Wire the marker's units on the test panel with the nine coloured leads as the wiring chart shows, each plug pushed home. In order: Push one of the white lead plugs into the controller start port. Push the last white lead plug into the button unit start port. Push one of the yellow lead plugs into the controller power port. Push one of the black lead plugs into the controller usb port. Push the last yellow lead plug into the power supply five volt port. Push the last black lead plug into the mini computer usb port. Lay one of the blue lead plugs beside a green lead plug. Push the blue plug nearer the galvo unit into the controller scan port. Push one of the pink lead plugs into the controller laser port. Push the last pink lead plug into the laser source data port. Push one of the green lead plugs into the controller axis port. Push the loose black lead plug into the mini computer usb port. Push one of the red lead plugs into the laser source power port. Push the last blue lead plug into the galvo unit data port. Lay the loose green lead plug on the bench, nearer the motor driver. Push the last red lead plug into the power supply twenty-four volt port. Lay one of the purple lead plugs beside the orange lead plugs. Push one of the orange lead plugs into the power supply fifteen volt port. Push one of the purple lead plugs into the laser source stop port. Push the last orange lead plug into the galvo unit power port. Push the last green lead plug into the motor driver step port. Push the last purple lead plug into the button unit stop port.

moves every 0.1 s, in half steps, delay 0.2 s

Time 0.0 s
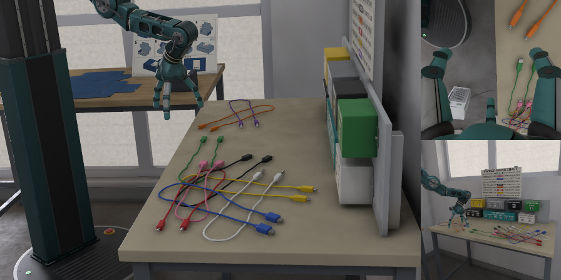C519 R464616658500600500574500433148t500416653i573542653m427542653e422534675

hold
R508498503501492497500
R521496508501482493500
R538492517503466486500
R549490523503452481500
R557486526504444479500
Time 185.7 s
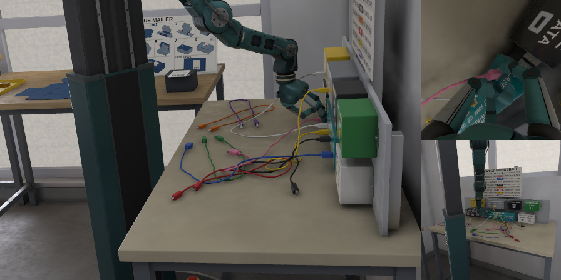C519 R574631649566575490574434492038t500529607i523513652m478513652e498545626

R492490501
R481476502
R460462504
R440450502
R416444497
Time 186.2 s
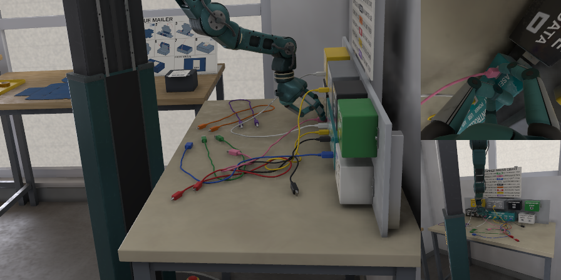C519 R572627650566575490574434492037t500530607i522513652m478513652e491549624

R402444490500502500500
R392446481500508500500
R389450469501516502500
R394462450501532502500
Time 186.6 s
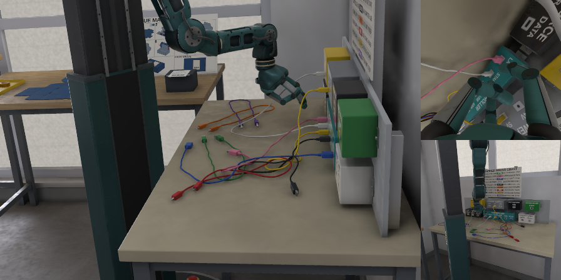C519 R554616648565575490575434491037t500529607i522513652m478513652e472557615

R404478432503550501500
R417494422503562501500
R429504419503566501500
R440510419501566502500
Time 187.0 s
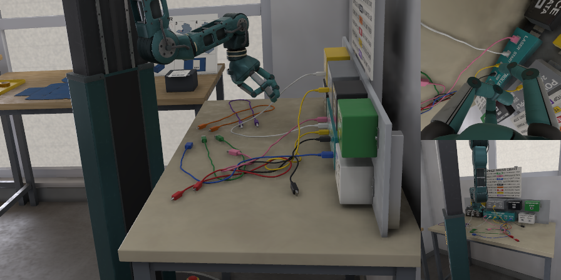C519 R532609636560576474570435470037t500529607i522513652m478513652e457560605

R444512420501564502500
R448514418500564500500
R450516417498566501500
R451516416498566501500
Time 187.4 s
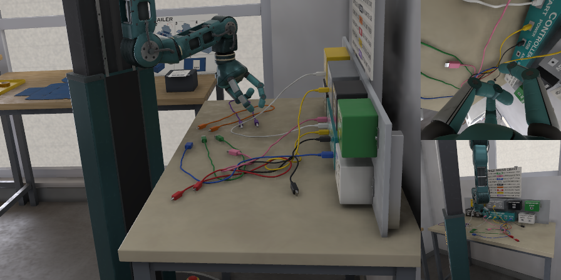C519 R521611620544577453553436444037t500530607i522513652m478513652e450559600

R451516416498564501500
R453516416499564498500
R452516414499564498500
R452516412500564500500
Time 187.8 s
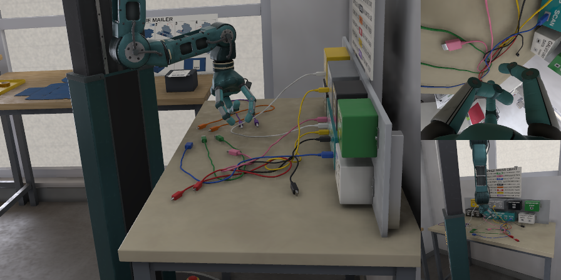C519 R508614600513577437517436425037t500529607i522513652m478513652e441558599

R451518410498564501500
R451516410498564501500
R452516412498560501500
R462512425498550501500
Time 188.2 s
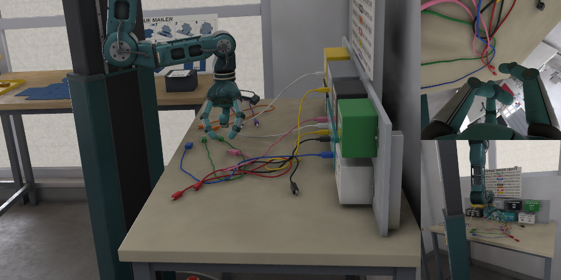C519 R497618581483577439480436426037t500530607i522513652m478513652e438558605

R471510443497536499500
R482506464497522499500
R490502481498512501500
R497500493
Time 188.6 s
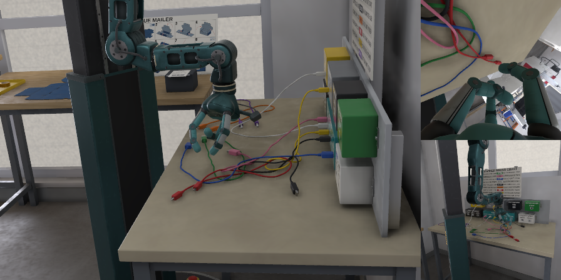C519 R489621567463577448456436437037t500529607i522513652m478513652e441558609

hold
R502500499
hold
hold
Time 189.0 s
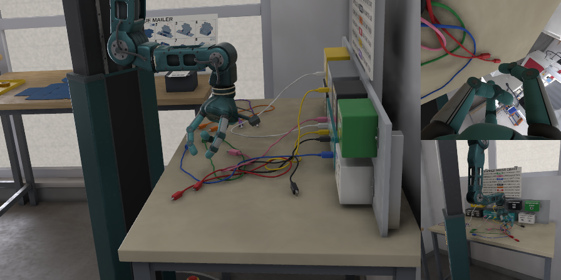C519 R488621565461576448455435438037t500529607i522513652m478513652e442558609

hold
R510502502500488500500
R522504506500472500500
R533506510500454500500
R541508511500442500500
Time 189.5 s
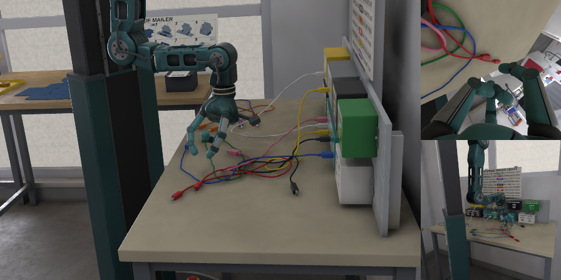C519 R490621565464576446458435436037t500530607i522513652m478513652e441558609

R546508511500436500500
R545508509501436497500
R543508510501436497500
R543508508500436500500
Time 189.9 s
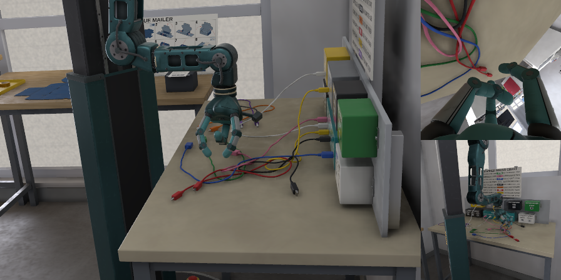C519 R498622567485576437484435426037t500529607i522513652m478513652e440558608

R543508508500436500500
R542508506500436500500
R537506506500436500500
R534506507500436500500
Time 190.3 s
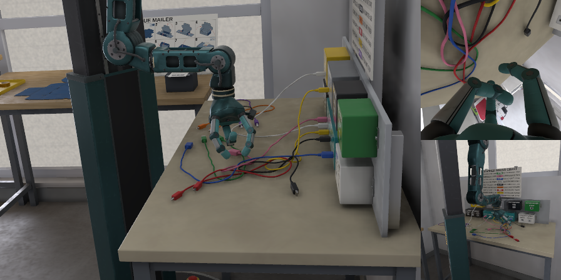C519 R509624569520576438523435427037t500530607i522513652m478513652e438558608

R530506509500436500500
R525504509500436500500
R520502511500436500500
R516502513500438500500
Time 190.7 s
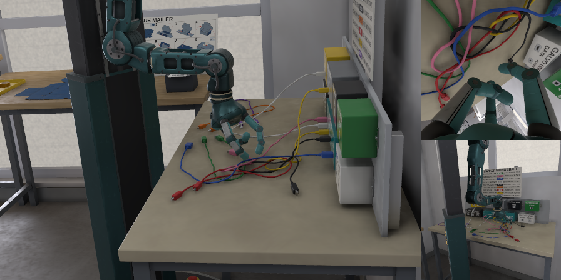C519 R517626571545576454554435446037t500529607i522513652m478513652e438558609

R510500513500438500500
R506498515500438500500
R501498517500436500500
R498498520498436501500
